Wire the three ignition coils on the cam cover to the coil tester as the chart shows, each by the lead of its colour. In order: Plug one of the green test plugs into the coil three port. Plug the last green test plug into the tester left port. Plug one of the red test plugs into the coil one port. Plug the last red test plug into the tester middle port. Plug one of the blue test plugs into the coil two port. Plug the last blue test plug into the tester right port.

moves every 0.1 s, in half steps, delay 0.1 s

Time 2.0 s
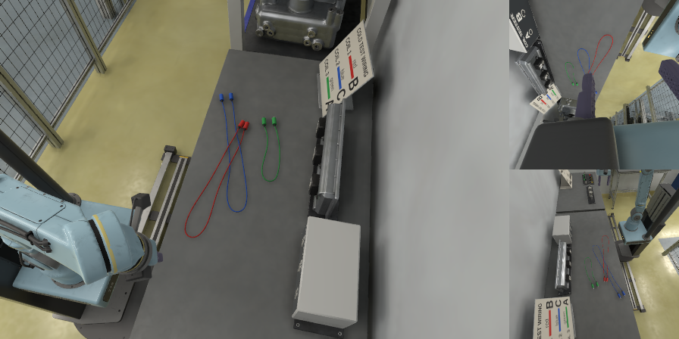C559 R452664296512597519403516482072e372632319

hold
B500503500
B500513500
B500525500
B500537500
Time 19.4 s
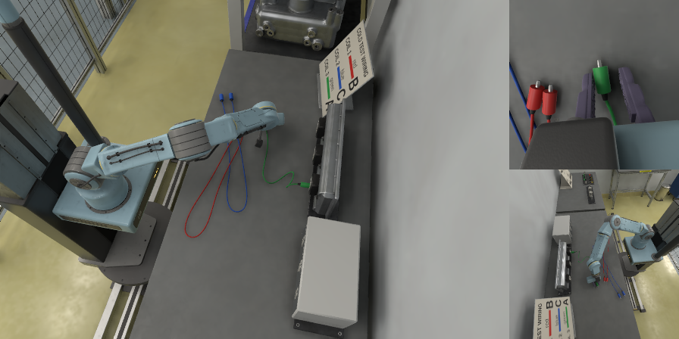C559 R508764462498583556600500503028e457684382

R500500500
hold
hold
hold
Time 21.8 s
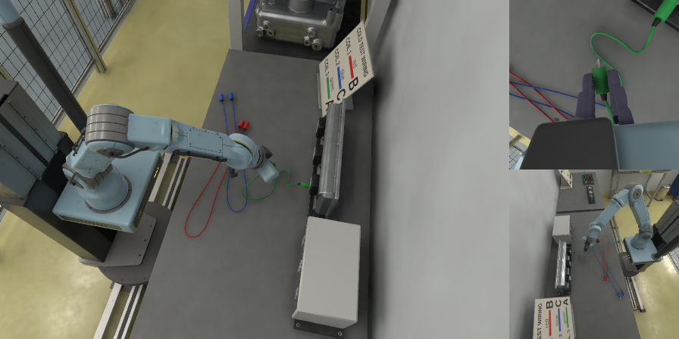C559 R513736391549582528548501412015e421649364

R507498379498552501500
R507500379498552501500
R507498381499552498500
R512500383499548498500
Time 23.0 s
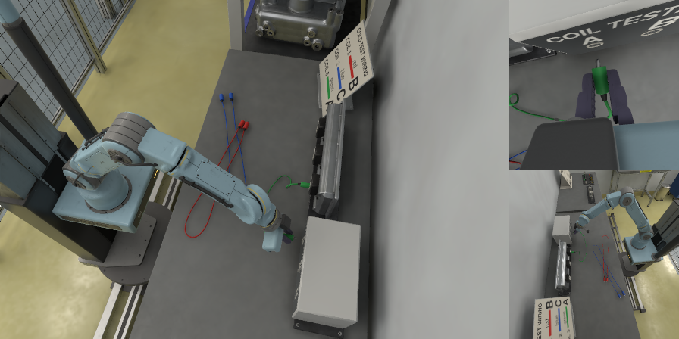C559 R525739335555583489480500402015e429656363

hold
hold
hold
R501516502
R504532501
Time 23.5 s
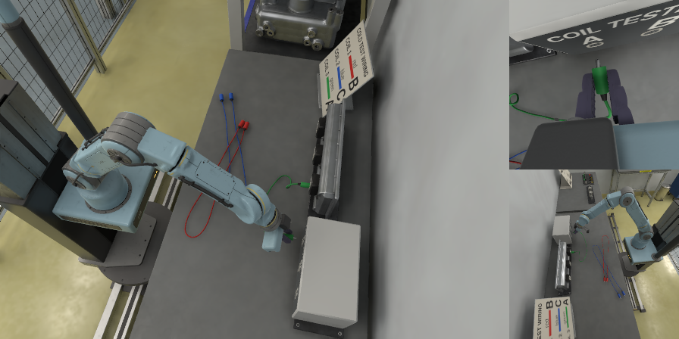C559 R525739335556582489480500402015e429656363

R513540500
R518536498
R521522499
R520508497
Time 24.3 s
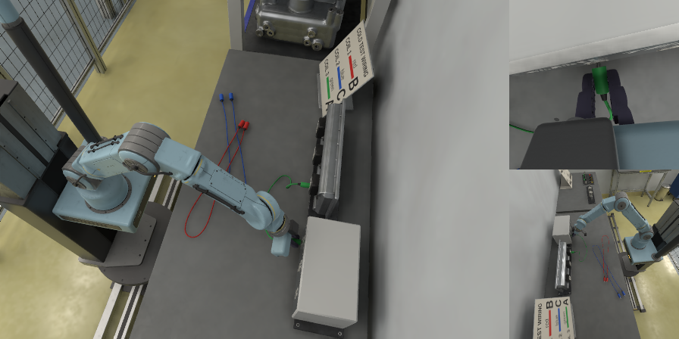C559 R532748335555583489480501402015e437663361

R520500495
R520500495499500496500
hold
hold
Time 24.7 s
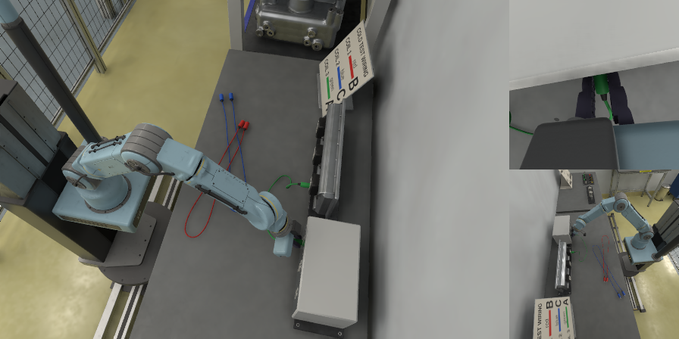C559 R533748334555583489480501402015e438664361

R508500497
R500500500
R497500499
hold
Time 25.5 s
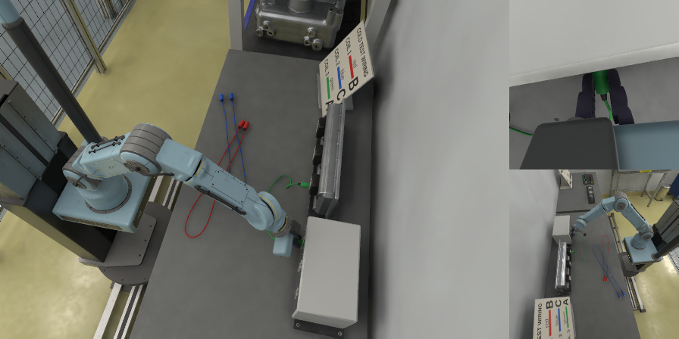C559 R533748334556582489480501402018e437663361

hold
R496490499
R487474505
R475456513
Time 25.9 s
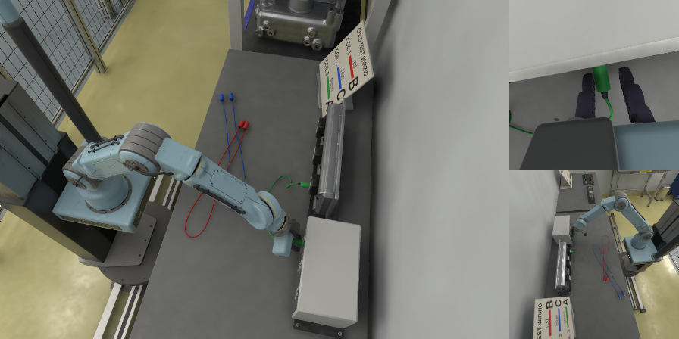C559 R532746335556582489480500402028e437663361

R462440524500498500500
R451446549501490502500
R447466580499480503500
R453488603498468501500
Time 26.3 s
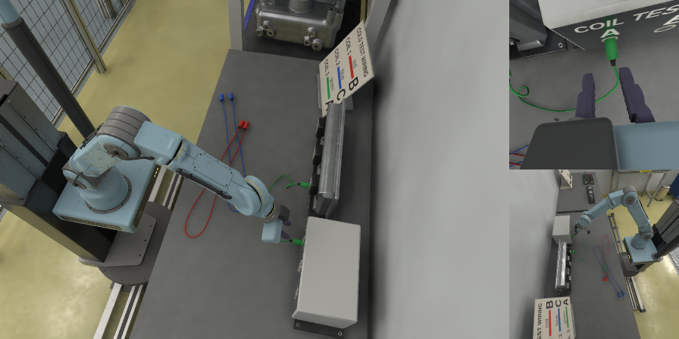C559 R523735343556582492485500401028e428653365

R456500612500458500500
R458506612501454502500
R458510616501452502500
R458510618501452502500
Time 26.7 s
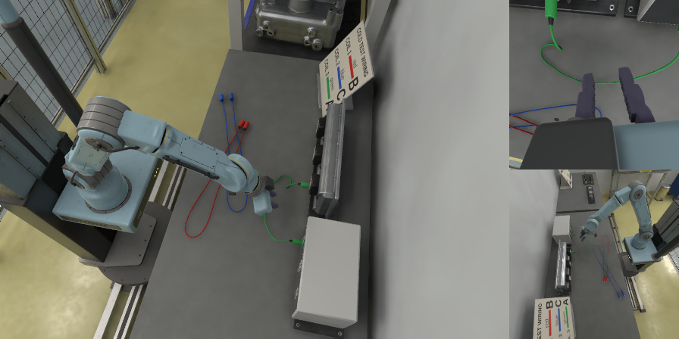C559 R514735368556583509516499401028e419647366

R458510616500452500500
R460510616502452499500
R457512614503452501500
R456512612501452502500
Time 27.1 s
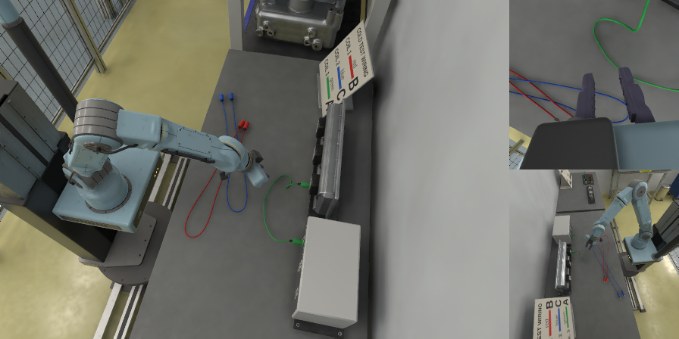C559 R505737394549583528551500414028e416646364

R457510614500452500500
R457508614500454500500
R456510612501454502500
R458514610501454502500
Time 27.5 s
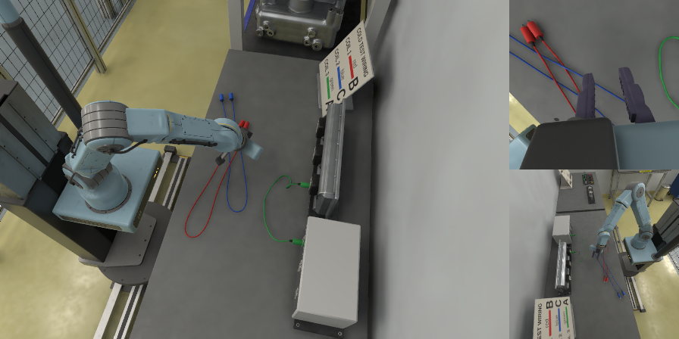C559 R495739419535583543578499437028e419648365

R460520609500454500500e540520529
R466530603500462500500
R474546590500474500500
R488552563500488500500
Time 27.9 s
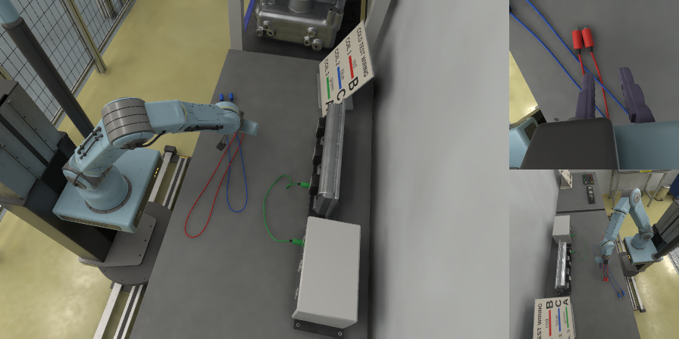C559 R488745443520583552593500464028e428652371

R497548541500496500500
R500534523
hold
R500502500
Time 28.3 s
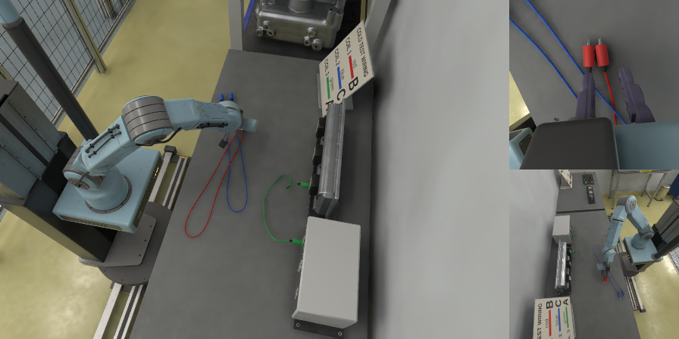C559 R487754451518583552595500468028e436658378

hold
hold
R505516496500500500488
R511530494
R512536498
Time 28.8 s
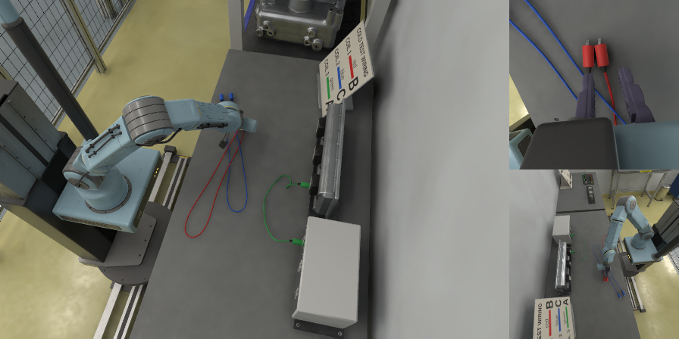C559 R487755450518583552595500468026e437659378

R507532502
R503528503
R503520501
R501510502
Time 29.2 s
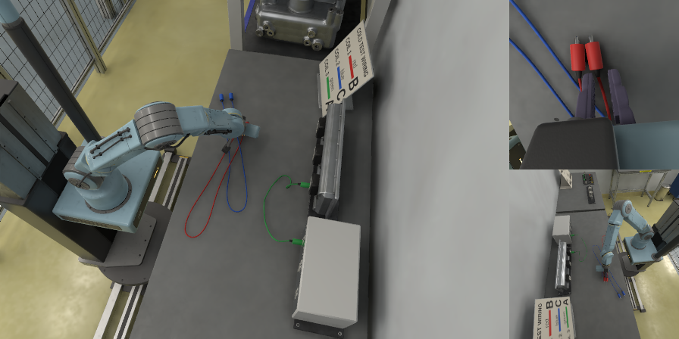C559 R489763450518583552595500468016e442664378

hold
hold
R500500500500502500484
hold
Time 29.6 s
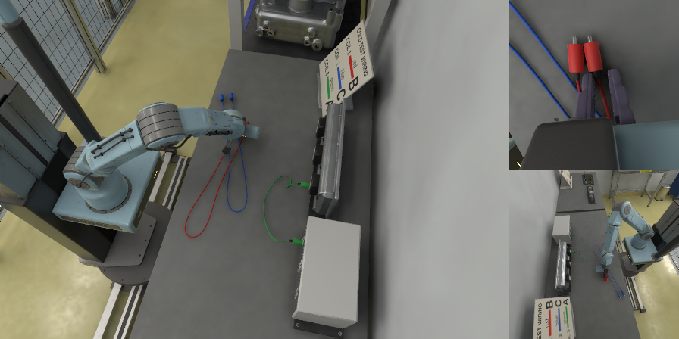C559 R489764451518583552595500468016e443664379

hold
hold
hold
hold
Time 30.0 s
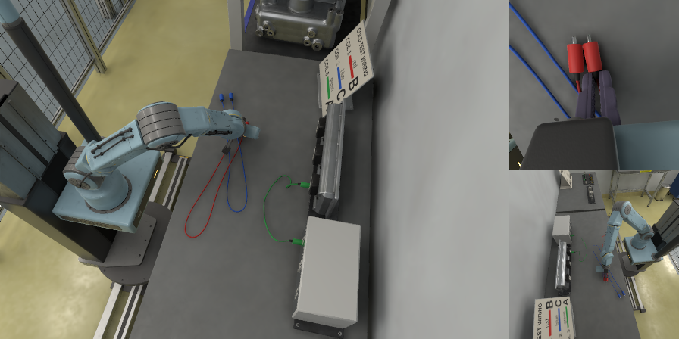C559 R489764451518583552594500467006e443664379

hold
R508500499
R516500499
R521500499
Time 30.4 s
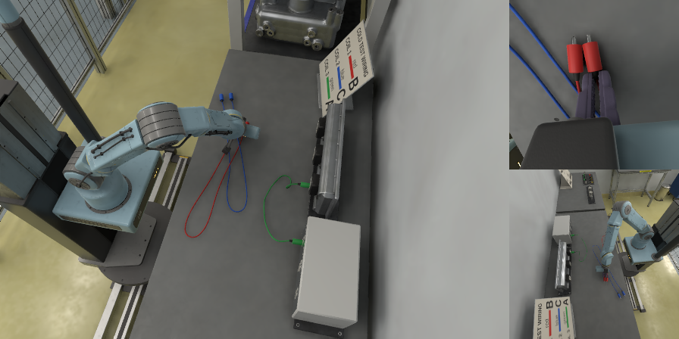C559 R490764451518583552594500467006e443664379

R520498497500500500522
R512498498
hold
hold
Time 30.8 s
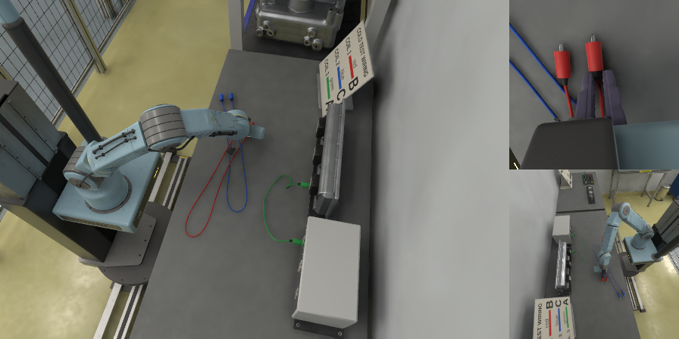C559 R494764450518583552594500467016e444666378

hold
hold
R500498500
R496484501
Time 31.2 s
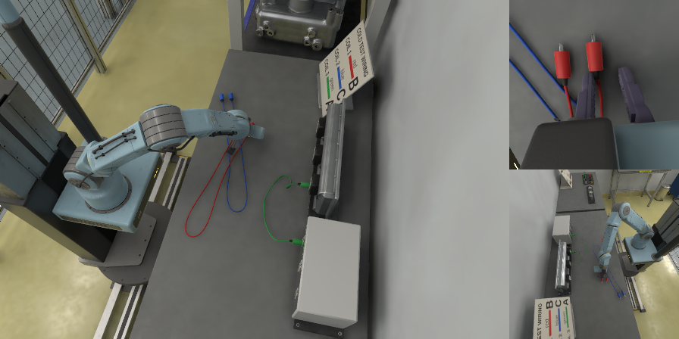C559 R494764450518583552594500467028e444666379

R494466500
R491458499
R491464499
R496478499
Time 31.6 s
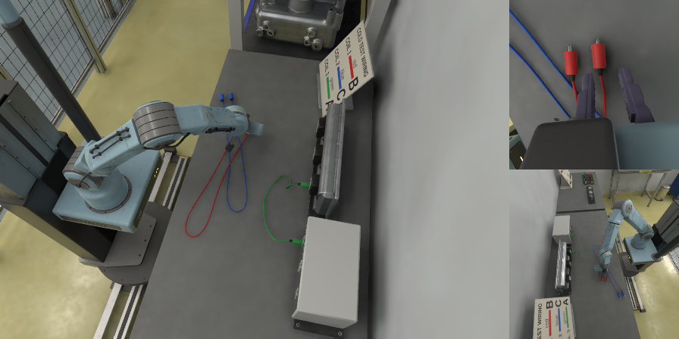C559 R492758450518583552594500467028e440662378

hold
hold
hold
R505510515500504500500
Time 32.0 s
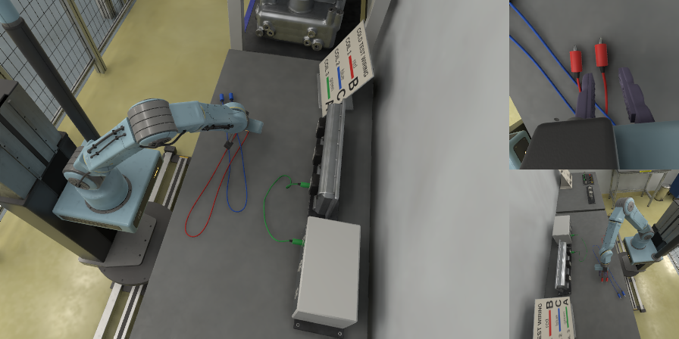C559 R492755450518583552594500467028e439660378

R510522528500510500500
R513530531500512500500
R510532524500510500500
R507530514500506500500
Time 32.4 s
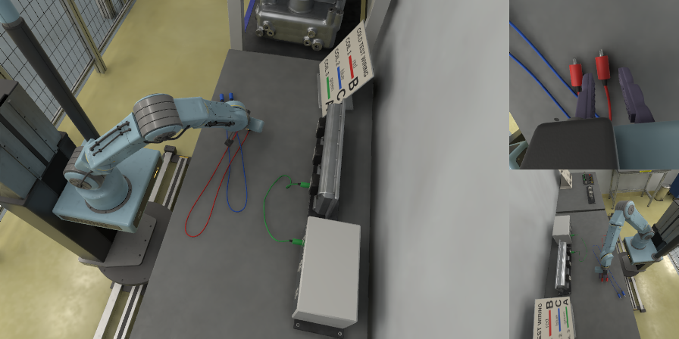C559 R494759455521583551592500462028e441662384

R505522509
R503512503
hold
hold
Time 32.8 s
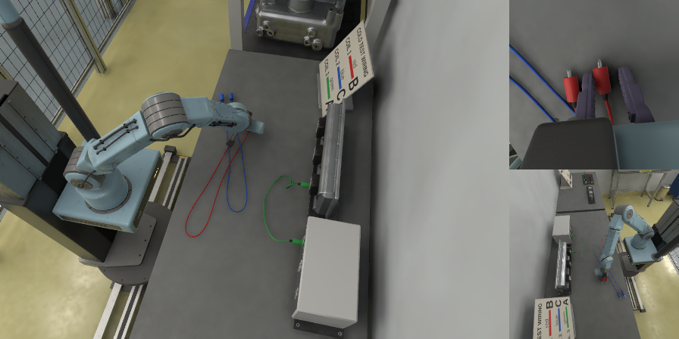C559 R495764457523583550591500459028e444665387

R500500500500500500472
hold
hold
hold
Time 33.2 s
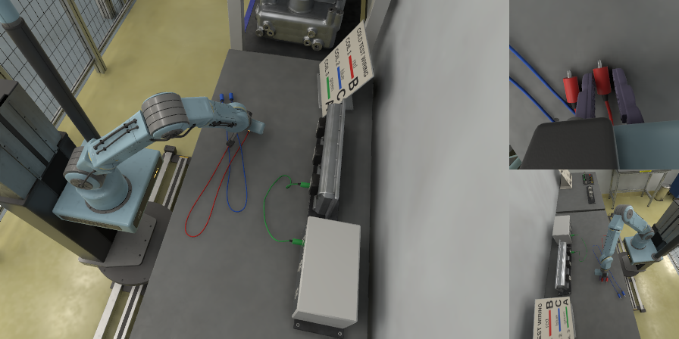C559 R495764457523583550591500459017e444665387

hold
hold
hold
hold
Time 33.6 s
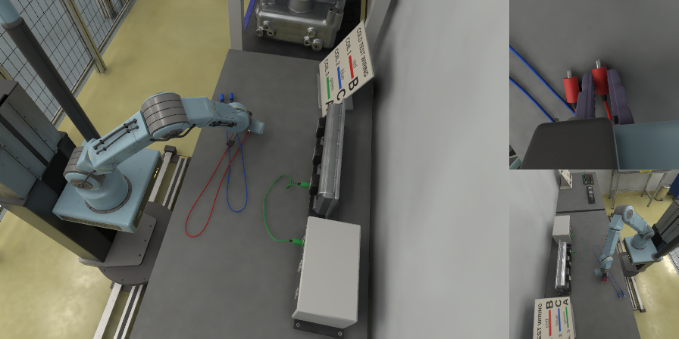C559 R495764457523583550591500459015e444665387

R502482499
R504462499
R508442497500506500500
R516430497500514500500
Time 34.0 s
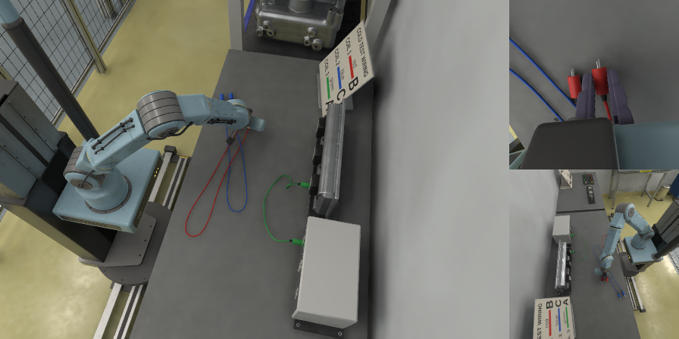C559 R495759457523583550591500459015e442663387

R521428495500528500500
R527434493500544500500
R537442491500550500500
R547450488500552500500
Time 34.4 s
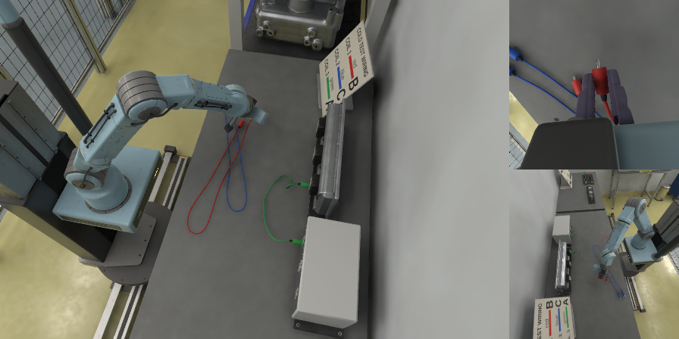C559 R501743455535583543578500437015e432653393

R558464484500552500500
R564474482500552500500
R567484481500554500500
R568492483497554499500
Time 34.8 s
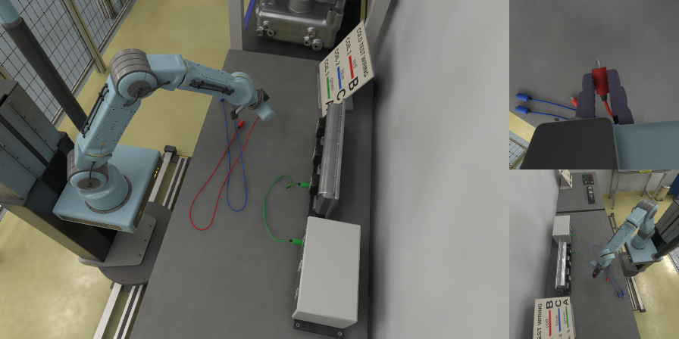C559 R514736451548583527547501412015e425650407

R568498483497552499500
R567502481500552500500
R569504480500552500500
R568506483498550501500
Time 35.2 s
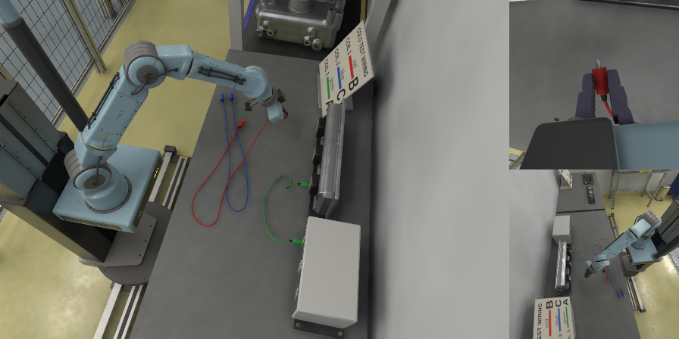C559 R528735447555583506509501400015e427657424

R566510483497542499500
R566512483499532498500
R557512487500516500500
R541512490500506500500
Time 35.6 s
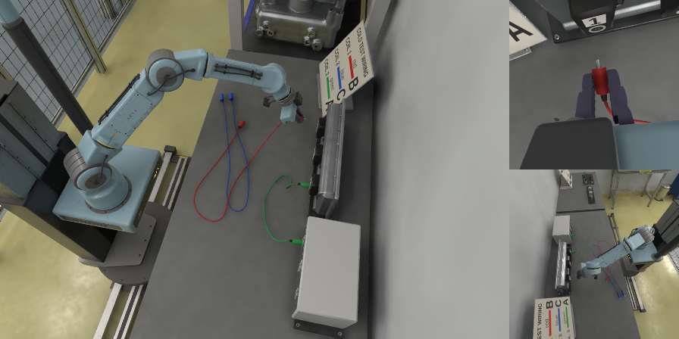C559 R543737443554583489481500402015e436672434

R521506495
hold
R500500500
hold
hold
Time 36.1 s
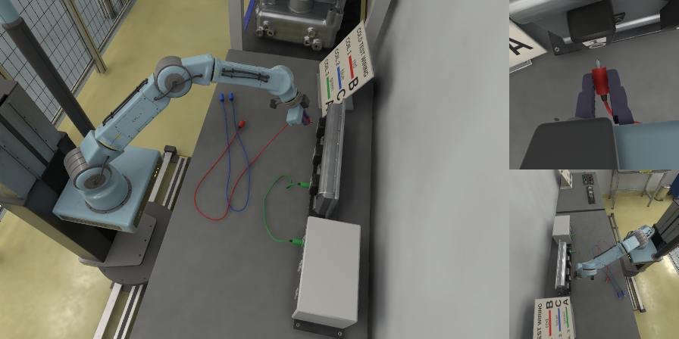C559 R547738442554583489480500402015e441677433

hold
R500516500
R502534499
R508542497
R515538495
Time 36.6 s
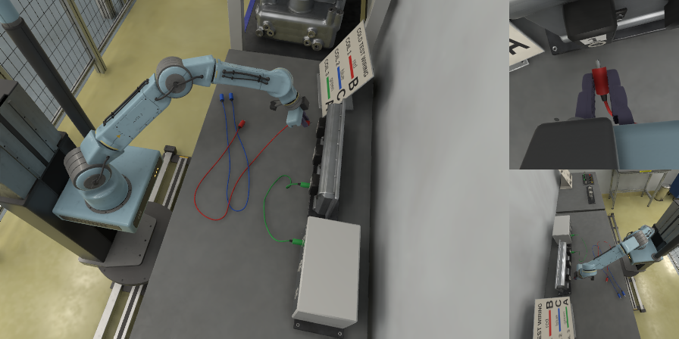C559 R547742442554583489480500402015e442678434

R521524495
R521512495
R520502495
R516500497
